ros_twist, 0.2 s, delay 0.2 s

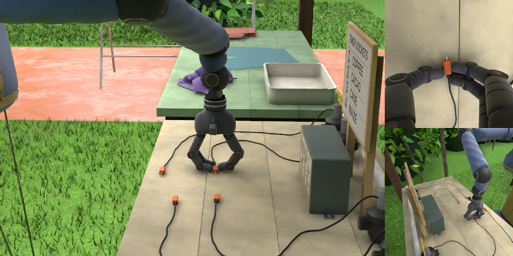R 692 259 2, 0 0 -100, -99 -11 0, 10, tips 0 -20 159, 15 13 160, -15 13 160. Camera 1084 -1346 664, -26 91 -31, 96 27 -1

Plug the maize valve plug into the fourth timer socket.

twist: {linear: {x: 0.004, y: -0.005, z: 0.031}, angular: {x: 0.00, y: 0.00, z: 0.00}}
gripper: {position: 0.000}
thumb: {thumb_x: 0.000, thumb_y: 0.042, thumb_z: -0.018}
index: {index_x: 0.000, index_y: -0.033, index_z: -0.008}
middle: {middle_x: 0.000, middle_y: -0.012, middle_z: -0.012}
